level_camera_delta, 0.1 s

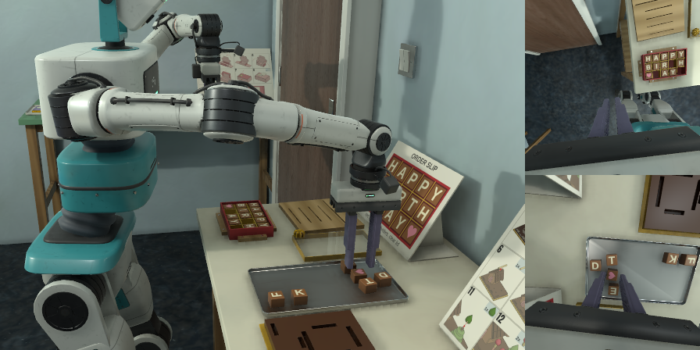R 205 513 960, 0 100 0, -99 0 -14, 33. L -142 344 1454, 0 100 0, 20 0 -98, 14. Base. Camera 562, 0 33 95, 100 -2 0

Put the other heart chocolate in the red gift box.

R500503500500500500500 L500500500 B500500500
